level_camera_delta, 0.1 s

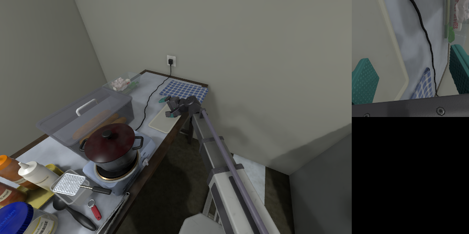R -57 503 599, -77 48 41, -43 -88 23, 94. Base. Head 28 44. Camera 569, 0 69 72, 100 0 0

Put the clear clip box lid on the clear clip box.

R498507501497500496500
